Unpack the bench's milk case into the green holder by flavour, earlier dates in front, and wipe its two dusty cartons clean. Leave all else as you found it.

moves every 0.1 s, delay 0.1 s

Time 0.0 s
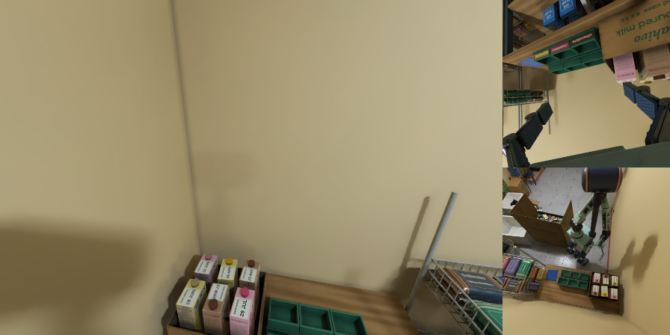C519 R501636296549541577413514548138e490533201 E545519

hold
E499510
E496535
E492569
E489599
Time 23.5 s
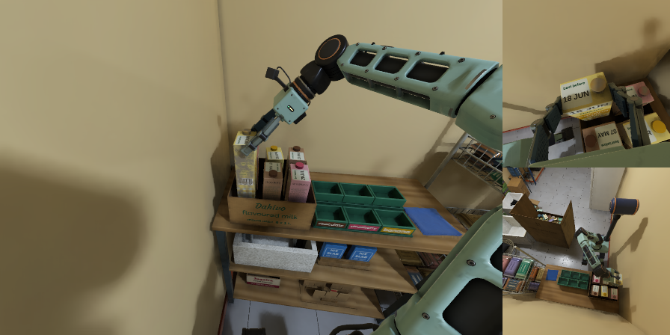C536 R496553366433574507511501599088e579524283 E504535

R499440501501506502500
R502440501501509502500
R509447500501511501500
R517457500501511501500
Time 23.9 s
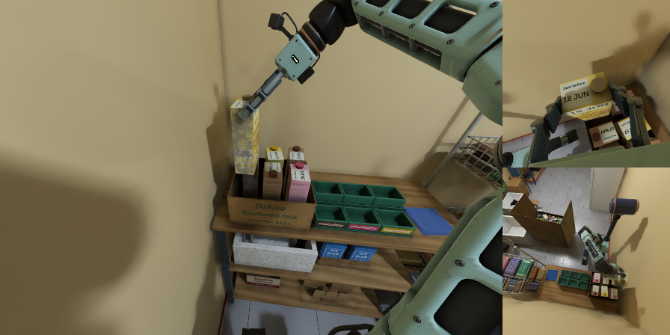C536 R498532366434574514522501598088e571519281 E504535

R532469502501512501500
R545479502501513501500
R553487501501515501500
R556492500501516501500
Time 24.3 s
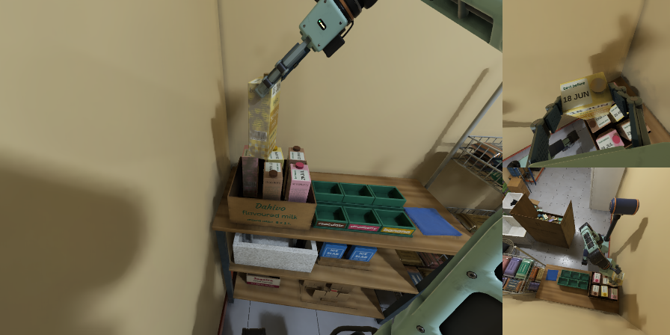C536 R515523367438573528541500591088e572517273 E504535

R557496500501517501500
R557498500500517500500
R558501500500518500500e502497473
R556504500500518500500
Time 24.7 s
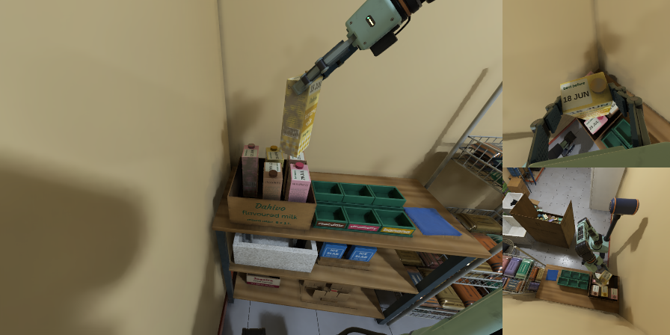C536 R539524368447573543563500578088e575516261 E504535

R556506499500519500500
R556508499500519500500
R555510499501519500500
R554512500501519500500
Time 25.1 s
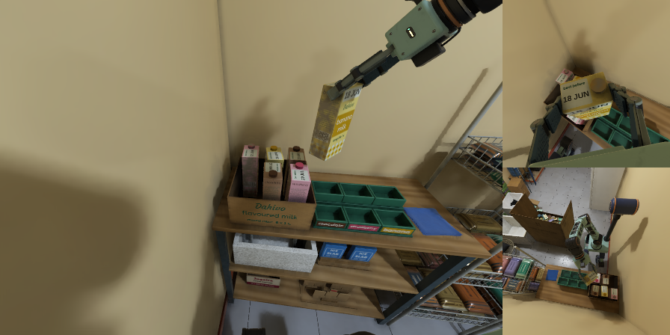C536 R563528369461573557582500557088e575516251 E504535

R553515499500519500500
R553517499500519500500
R551519499500518500500
R550521499500517499500
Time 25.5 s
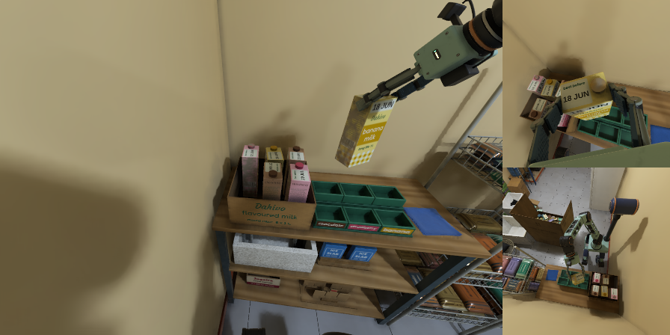C536 R585537369478573565595500532088e574515245 E504535

R550524499500516499500
R548526499501516500500
R546528499501515500500
R545530498501514500500
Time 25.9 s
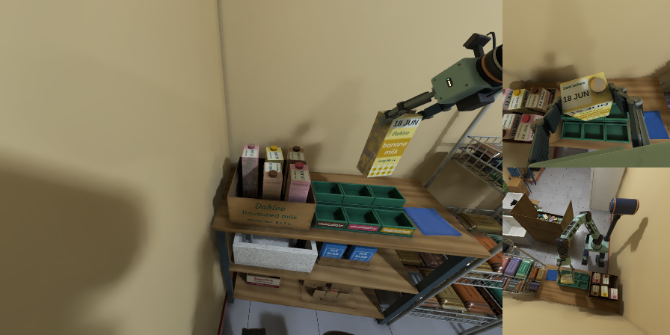C536 R607550370495573568600500508088e574516244 E504535

R540531499500512499500
R536533499500511499500
R525529499501507500500
R514523499501505500500
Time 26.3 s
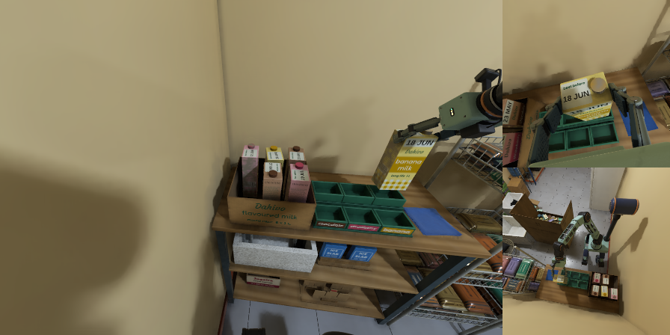C536 R622565370506573568600499492088e577517244 E504535

R505510499
R500500499
R499496499
hold
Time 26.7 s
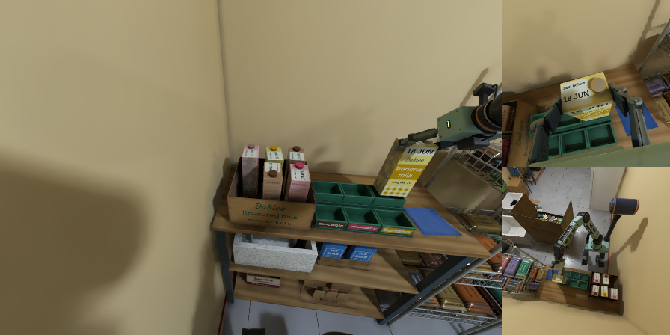C536 R624568370507573568600499490088e578518244 E504535

hold
hold
hold
R499496499
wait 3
R500498498501500500500
R500500498502501501500
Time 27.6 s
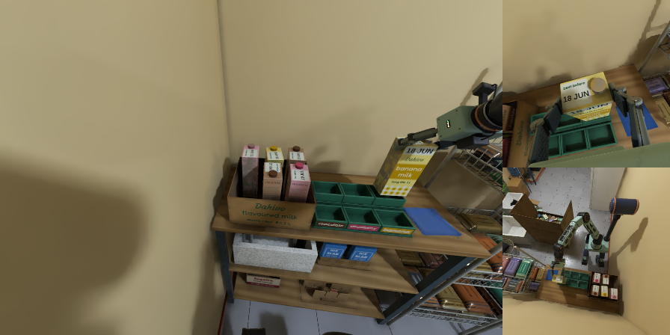C536 R623568370507573568600499490088e578518244 E504535

R500502498
R500502498502501500500
R500502498501501500500
R499503498
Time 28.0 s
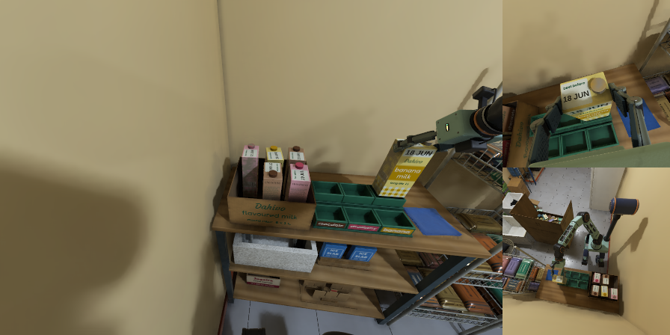C536 R624570370508571569599500489088e578518243 E504535

R499503499
R499502499
R500502499
R500503499
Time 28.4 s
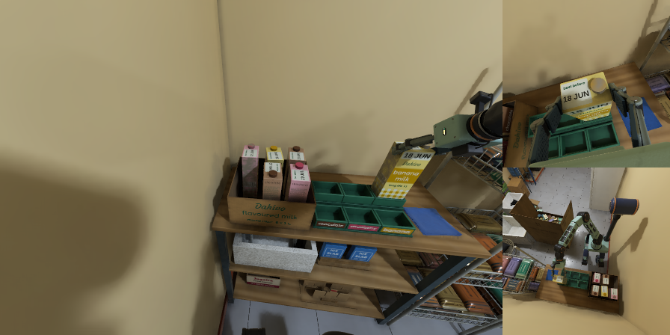C536 R624572370508572569599501488088e578518243 E504535

R499503499
R499503498
R500502498
R500502499
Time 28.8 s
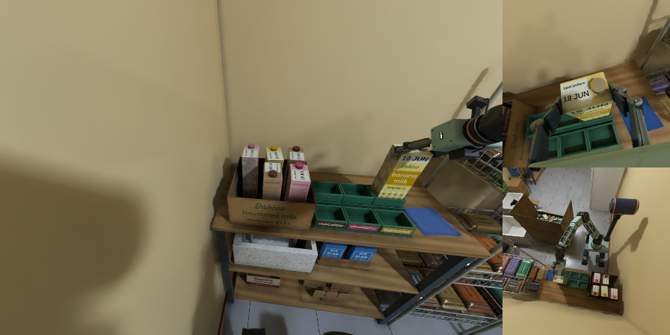C536 R624575370508572569599500488088e579518243 E504535

R499503499
R499503499
R500502498
R500502499
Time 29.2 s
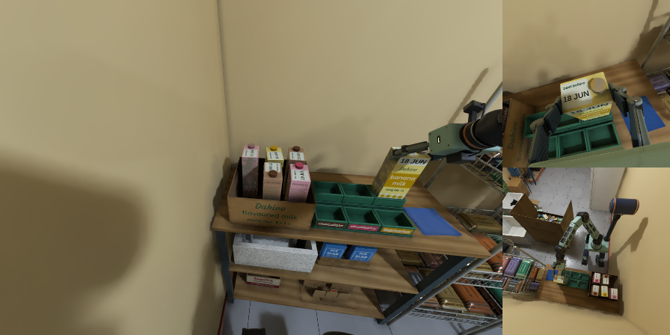C536 R624578370508572569599501488088e579519243 E504535

R499503499
R499502499
hold
hold
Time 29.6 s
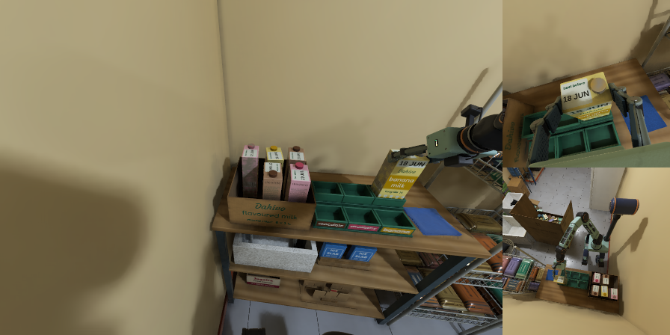C536 R624579370508572569599501488088e580519243 E504535

R499498499500500500514
R499499500500500500507
hold
hold
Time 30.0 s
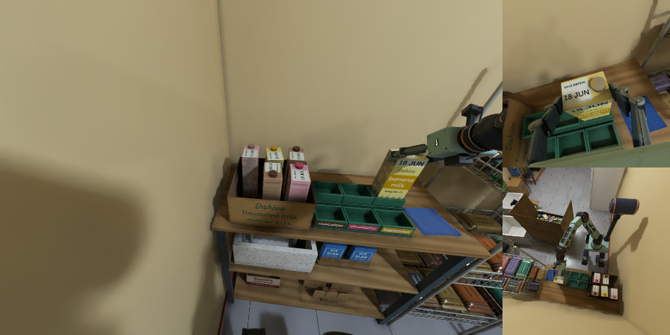C536 R624579370508571570599501488096e580519243 E504535

R501501499
hold
hold
hold
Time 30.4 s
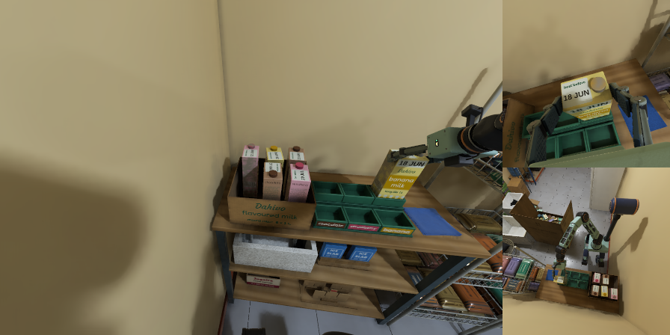C536 R624579370508572569599501488096e580519243 E504535

hold
hold
hold
R500501500
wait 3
R501484500500498500500
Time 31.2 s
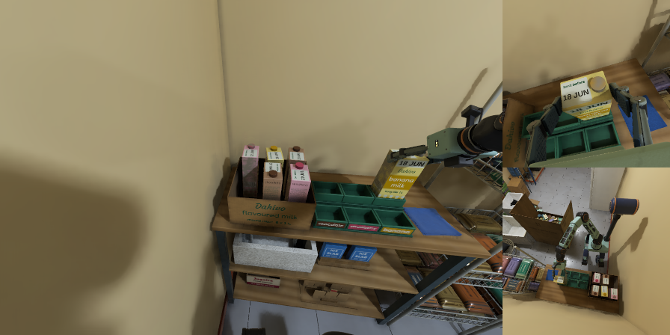C536 R624579370508572569599501488096e580519243 E504535

R500467501500496500500
R493460502500493500500e500500504
R483461505500489500508e502501505
R469468509500486500500
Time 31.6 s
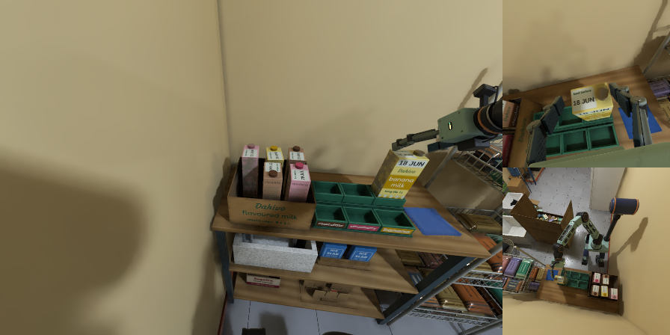C536 R620564371500572570600500499097e581519244 E504535

R457478511500484500500
R451488513500482500500
R451494513500481500500
R451498513500480501500
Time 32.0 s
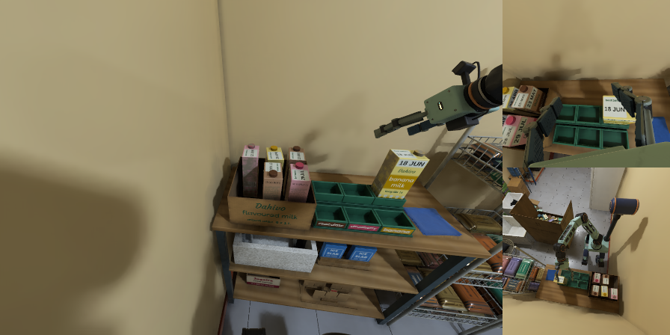C536 R598557376480572567596500529104e583521247 E504535

R453499512500480501500
R455501511500480501500
R455503511500480500500
R456503510501480500500
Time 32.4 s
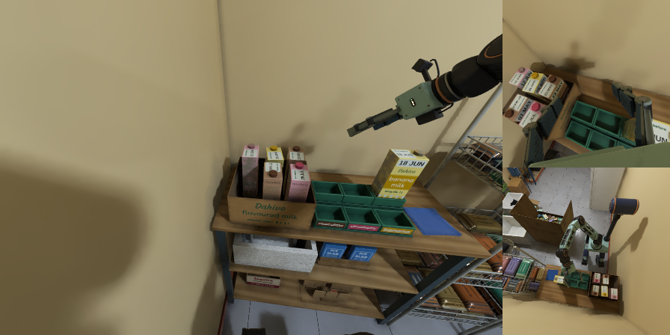C536 R581557380463572559585500552104e589525254 E504535

R457503510500481501500
R458504510500481501500
R456505510500481500500
R455505510500481500500
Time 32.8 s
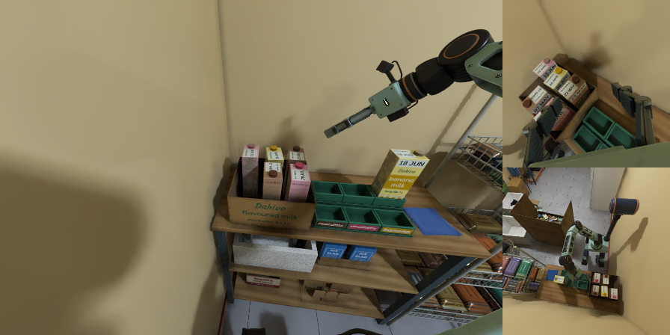C536 R562559384447571546566500575104e594530266 E504535

R456506510500481500500
R455507510500480501500e497511538
R452508510500480501500e493511539
R450509510501481500500e492513540
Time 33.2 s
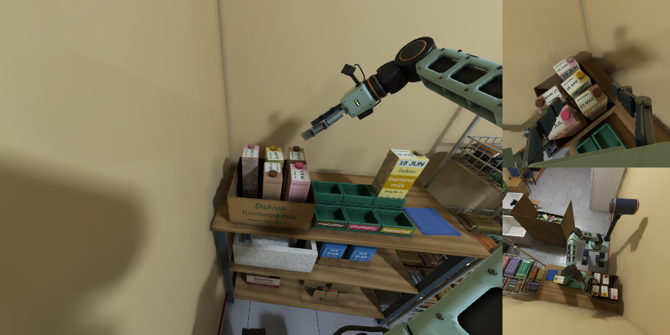C536 R539562389435571526538501592104e592535283 E504535

R449512510501482500500e489515541
R448516510500483500500e485515541
R450519509500484500500e483515538
R458521507501487500500
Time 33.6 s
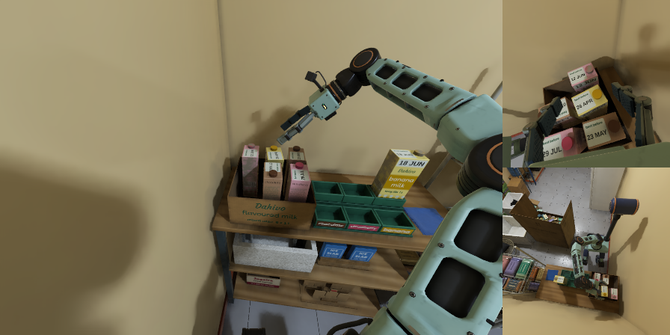C536 R518569392430571509513500599104e586541301 E504535

R469522505500491500500
R484513502
R494505501
hold
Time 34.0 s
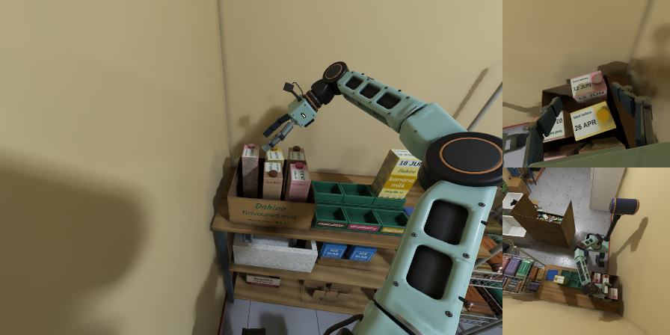C536 R511574393430571505508501600104e583545307 E504535

hold
R493510501
R485520502
R479528503
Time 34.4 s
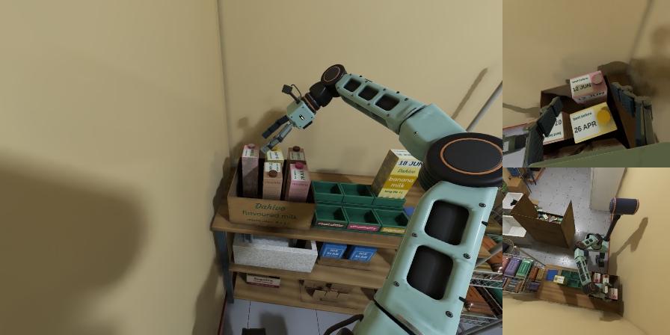C536 R508579394430571505508500600104e584546308 E504535

R478528503
R481525502
R486519501
R493510500501500500500
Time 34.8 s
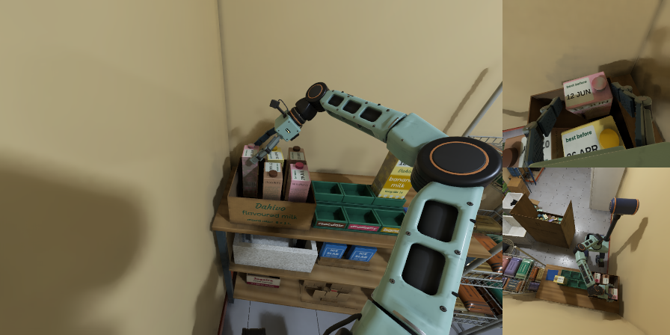C536 R500589395430571505508501600104e584549310 E504535

hold
hold
R500500500500500500475
hold
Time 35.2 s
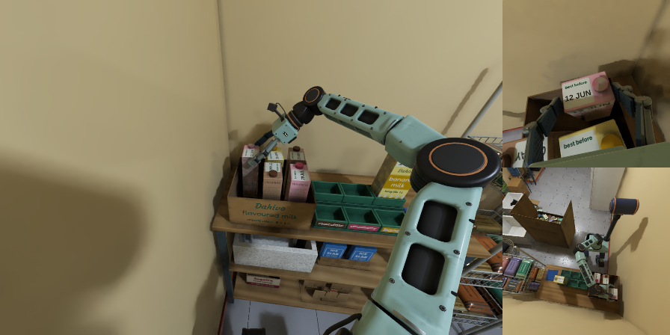C536 R500590395430571506508500600103e584549310 E504535

hold
hold
hold
hold
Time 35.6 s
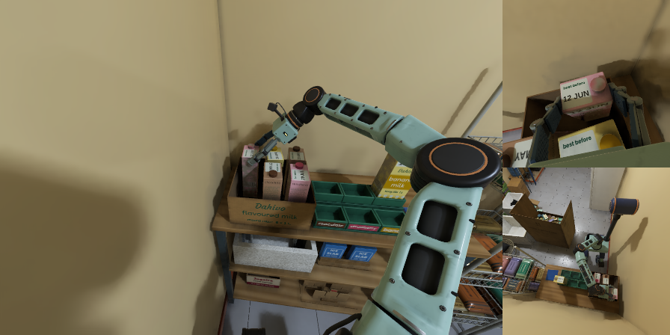C536 R500590395430571506508499600089e584549310 E504535

hold
hold
R499486499
R499470499
R498450499
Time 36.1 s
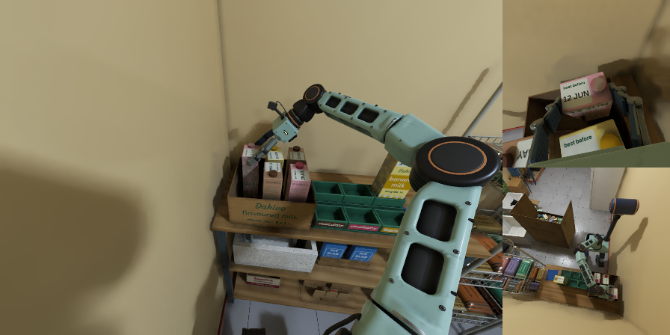C536 R500585395431572505508501600088e582547310 E504535

R500439499
R500438499
R499438498501501502500
R498438496501504502500e478482497
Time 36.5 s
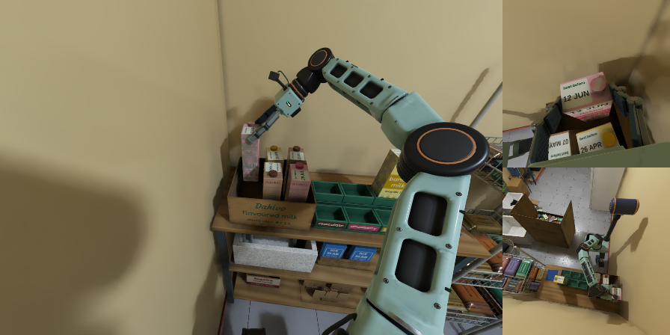C536 R500561394431572505508501600088e573541311 E504535

R499439495501507501500e478480492
R500439493502510501500e482478488
R502442491501512501500e485479483
R508449485501513502500e495478476
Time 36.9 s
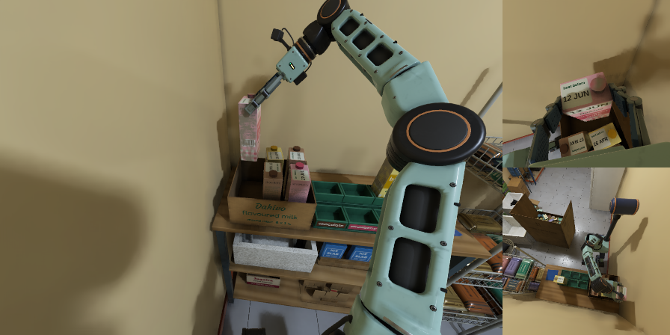C536 R500537391432572514521501598088e564532307 E504535

R516458480501513501500
R530469476501514501500
R541478474501515501500
R549485474500516501500
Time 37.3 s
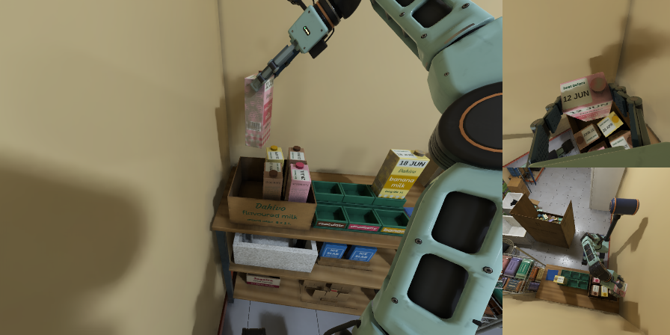C536 R511523382436571530542500591088e570522289 E504535

R552487476500517500500
R553490478500519500500
R554494478500519500500
R555498479500519500500
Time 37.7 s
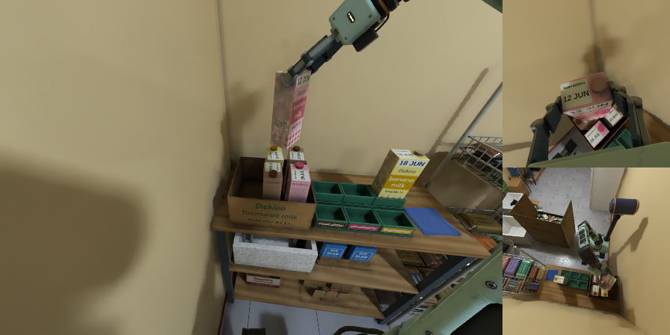C536 R535520372448571548568500574088e574517265 E504535

R555502480500519500500
R553507481500519500500
R551512481500519500500
R550519481500520500500
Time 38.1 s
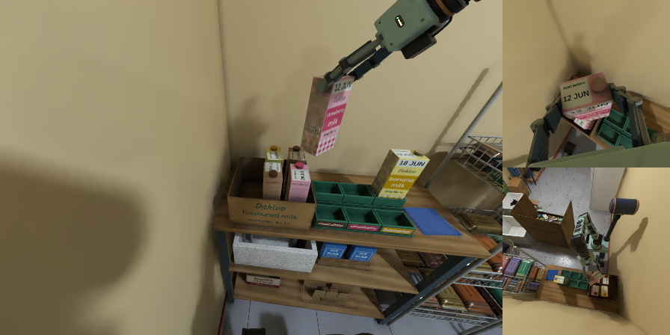C536 R555524365462571560584500554088e574515246 E504535

R547525481499519500500
R542530483499518500500
R540534484500518500500
R537538484500517500500
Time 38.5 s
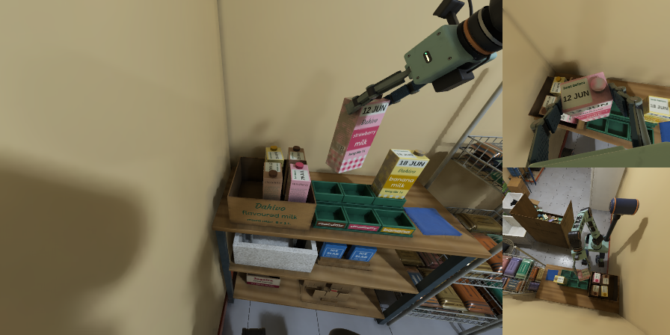C536 R574539359481571568596499527088e571517229 E504535

R534539484500516501500
R531542486499515501500e492503480
R527544487499514500500e491502485
R524546488499513500500
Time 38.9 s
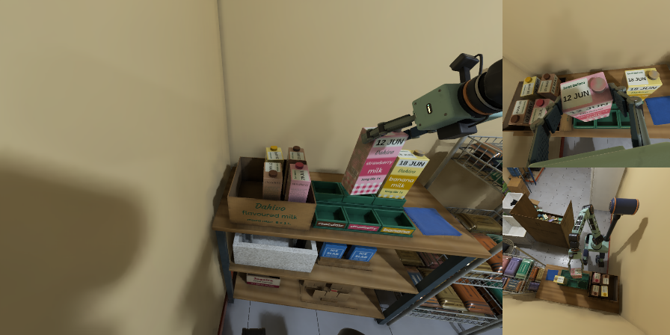C536 R587558354497571570600500505088e567518220 E504535

R521545489500512500500
R514536492500508500500
R507526495499505500500
R503513498
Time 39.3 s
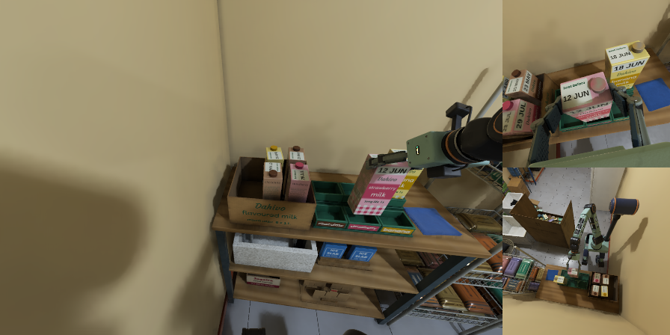C536 R594576351506571570600500491088e563518219 E504535

R501502499500501500500
hold
hold
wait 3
R500496499
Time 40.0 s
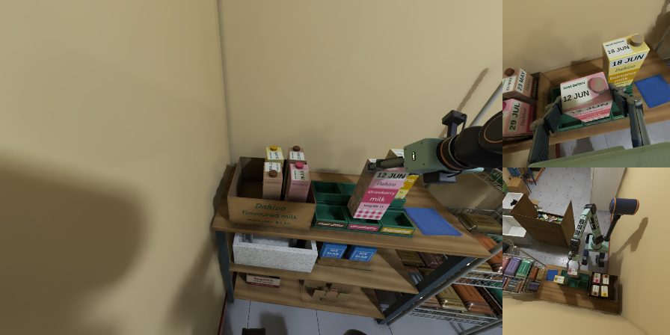C536 R594577351507572569600500490088e563517219 E504535

hold
hold
hold
R500499499
R500501498501501500500
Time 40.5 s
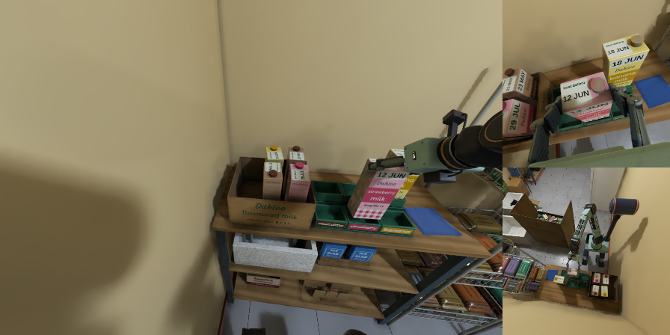C536 R595577351507572570600500490088e563517219 E504535

R499502498
R499502498501501499500
R499502498
R499503498501501500500
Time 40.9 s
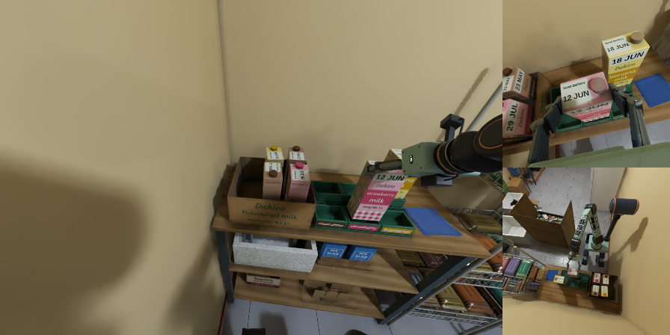C536 R595579351508571570599499489088e562517219 E504535

R499503499
R500503499
R500502499
R500503498
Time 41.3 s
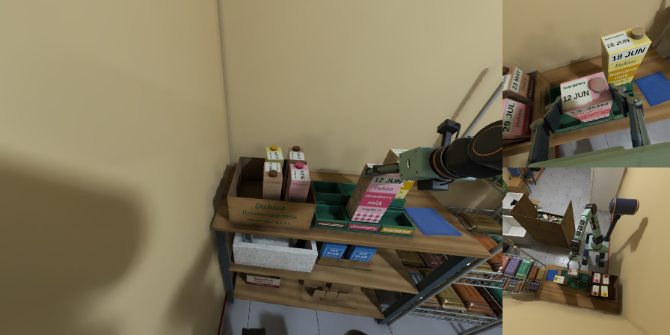C536 R594582351508571570599500488088e562517219 E504535

R500503499
R499503499
R499502499
R500503499
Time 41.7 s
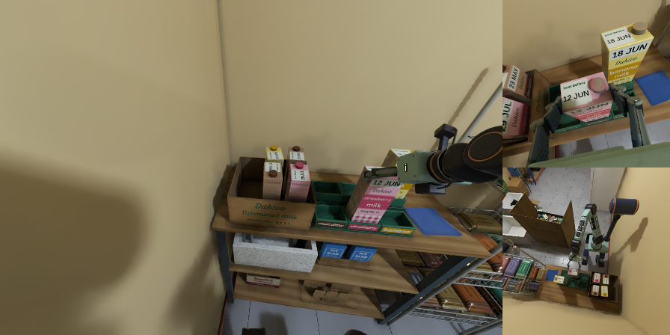C536 R594584351508571570599500488088e562517219 E504535

R500503499
R500503499
R500503498
R500503498
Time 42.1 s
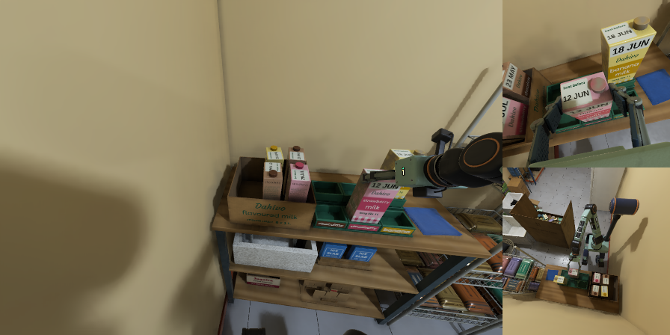C536 R594587351508571570599500488088e562517220 E504535

R499503499
R499502499
R500503499
R500503499
